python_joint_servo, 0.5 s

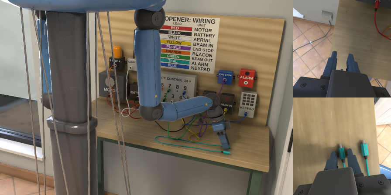R joints 41 -3 97 -16 -79 47, 343 -523 20, 2 -39 -92, -100 -6 0, 27. L joints 25 -15 139 9 -103 -21, 369 310 184, 39 0 -92, 1 -100 0, 27. Torso joints 778. Base. Camera -986 -597 699, 89 32 -34, 35 -94 3
right.servo_j([0.708, -0.045, 1.693, -0.288, -1.374, 0.824])
right.gripper.move(0.027)
left.servo_j([0.433, -0.267, 2.434, 0.165, -1.800, -0.360])
left.gripper.move(0.027)
torso.move(0.778)
base.move(0.000, 0.000, 0.000)

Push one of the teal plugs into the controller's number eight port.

right.servo_j([0.708, -0.044, 1.686, -0.288, -1.368, 0.826])
right.gripper.move(0.000)
